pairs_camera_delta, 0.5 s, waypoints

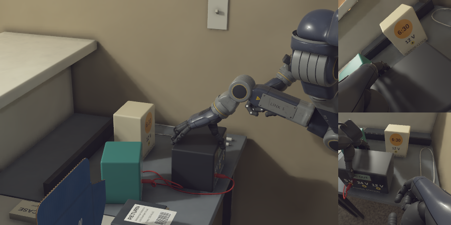R 297 17 1679, -12 98 -17, -91 -4 42, 10, tips 17 29 106, 18 65 108, 6 44 74, -10 40 66, -22 39 60. L 92 99 1590, -4 92 40, 95 15 -25, 96, tips 23 23 117, 22 -123 114, 1 -121 117, -15 -122 112, -28 -110 98. Base. Camera 831, 0 -92 -39

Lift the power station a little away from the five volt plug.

R: position x=+0 y=+0 z=+0 grip=+1 thumb thumb_x=+0 thumb_y=-1 thumb_z=+0 index index_x=+0 index_y=+0 index_z=+0 middle middle_x=+0 middle_y=+0 middle_z=+0 ring ring_x=+0 ring_y=+0 ring_z=+0 little little_x=+0 little_y=+0 little_z=+0 | L: position x=+6 y=-16 z=+14 rotation rx=-0.1 ry=-0.4 rz=-0.3 thumb thumb_x=-5 thumb_y=+13 thumb_z=-11 index index_x=+0 index_y=-7 index_z=-7 middle middle_x=+2 middle_y=-10 middle_z=-9 ring ring_x=+2 ring_y=-8 ring_z=-8 little little_x=-2 little_y=-14 little_z=-14
